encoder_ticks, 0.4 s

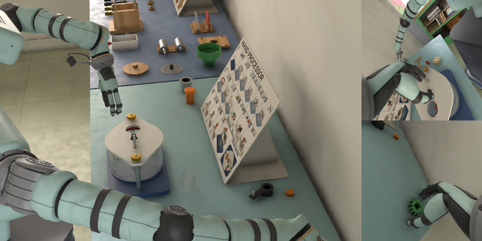R joints 65 69 -77 48 129 -39 -17, 615 -521 18, 0 0 -100, 99 11 0, 58, tips 13 4 105, 20 75 105, 5 74 105. L joints 96 73 -76 116 140 -64 -17, 414 107 225, 0 0 -100, 3 100 0, 38, tips 13 -14 104, 20 -64 105, 5 -65 105. Torso joints 234. Base. Camera -145 -1189 1082, 43 72 -55, 84 -54 -4
2782,2832,1171,2595,3519,1601,1855,58,13,4,105,20,75,105,5,74,105,3138,2876,1187,3371,3639,1316,1849,38,13,-14,104,20,-64,105,5,-65,105,234,0,0,2048

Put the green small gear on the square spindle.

2776,2827,1174,2589,3518,1606,1849,58,13,4,105,20,75,105,5,75,105,3137,2876,1187,3371,3639,1316,1849,38,14,-14,104,20,-64,105,5,-65,106,234,0,0,2048
